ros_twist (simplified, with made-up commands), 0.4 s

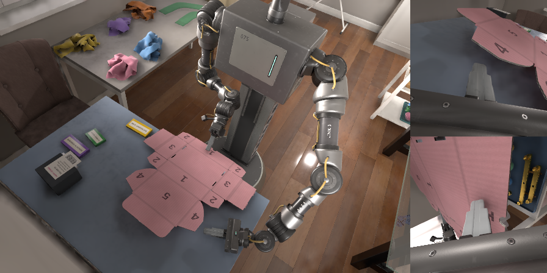R 329 -22 1, 83 19 -52, -50 -11 -86, 0. L 662 213 46, 44 -88 -17, -90 -44 0, 0. Base. Camera 961 304 1016, -53 -30 -79, -60 79 10

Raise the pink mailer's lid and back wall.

right_twist: {linear: {x: 0.000, y: 0.000, z: 0.000}, angular: {x: 0.00, y: 0.00, z: 0.00}}
right_gripper: {position: 0.000}
left_twist: {linear: {x: 0.007, y: -0.118, z: 0.003}, angular: {x: 0.00, y: 0.00, z: -0.23}}
left_gripper: {position: 0.000}
cmd_vel: {linear: {x: 0.000, y: 0.000}, angular: {z: 0.000}}
